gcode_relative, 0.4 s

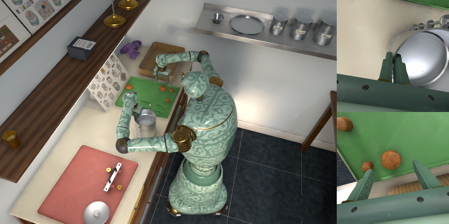R 522 -335 94, 0 0 -100, 99 11 0, 76. L 489 90 149, 2 -23 -97, -99 -12 1, 5. Base. Camera -205 1076 1556, 28 -60 -75, -89 -46 4

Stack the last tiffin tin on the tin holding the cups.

T2 G91 G1 X-0.4 Y0.1 Z-0.8 A0.4 B-0.3 C0.0 S19.9
